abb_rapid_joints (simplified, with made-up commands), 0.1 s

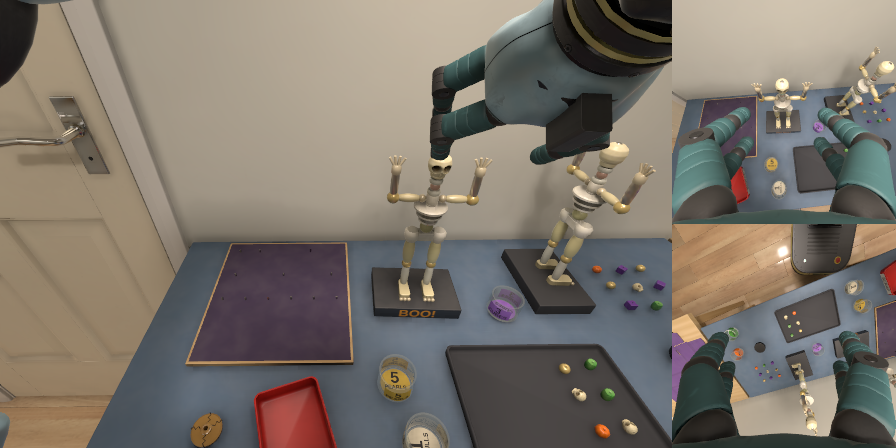R joints 163 45 -126 86 -45 115 124, 381 -282 377, 0 0 -100, 0 100 0, 112, tips 19 -66 131, 19 66 131, -19 66 131, -19 -66 131. L joints 151 8 -100 91 -77 93 1, 439 -8 374, 71 19 -68, 26 -97 -1, 70, tips 19 43 131, 19 -43 131, -19 -43 131, -19 43 131. Torso joints 528. Base. Head 20 37. Camera 134 28 482, 75 27 -61, 34 -94 0
T_ROB_R: MoveAbsJ [163.0,45.2,-126.4,85.5,-44.7,115.1,124.3], v10, fine, tool0;
T_ROB_R: g_MoveTo 111.7;
T_ROB_R: Set_thumb [18.6,-65.9,131.1];
T_ROB_R: Set_index [18.6,65.7,131.2];
T_ROB_R: Set_middle [-18.6,65.7,131.2];
T_ROB_R: Set_ring [-18.6,-65.7,131.2];
T_ROB_L: MoveAbsJ [151.3,7.9,-99.6,91.3,-76.7,93.4,1.2], v10, fine, tool0;
T_ROB_L: g_MoveTo 69.6;
T_ROB_L: Set_thumb [18.6,43.1,131.4];
T_ROB_L: Set_index [18.6,-42.8,131.2];
T_ROB_L: Set_middle [-18.6,-43.0,131.2];
T_ROB_L: Set_ring [-18.6,43.0,131.0];
Set_torso [527.6];
Set_base [0.0,0.0,0.0];
Set_head [19.8,37.2];

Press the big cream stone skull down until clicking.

Stop;
